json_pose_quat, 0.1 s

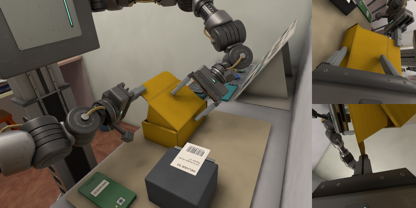R 410 57 169, 5 100 0, -56 3 -83, 2. L 523 130 105, -51 -69 -52, -74 4 67, 99. Base. Camera 759 -339 404, -53 70 -48, 83 55 -11
{"right": {"position": [0.410, 0.057, 0.169], "rotation": [0.680, -0.671, 0.226, 0.191], "gripper": 0.002}, "left": {"position": [0.523, 0.130, 0.105], "rotation": [0.490, 0.694, -0.528, 0.006], "gripper": 0.099}, "base": [0.000, 0.000, 0.000]}

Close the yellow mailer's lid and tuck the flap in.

{"right": {"position": [0.410, 0.057, 0.165], "rotation": [0.688, -0.681, 0.194, 0.159], "gripper": 0.001}, "left": {"position": [0.521, 0.128, 0.103], "rotation": [0.490, 0.694, -0.528, 0.005]}}
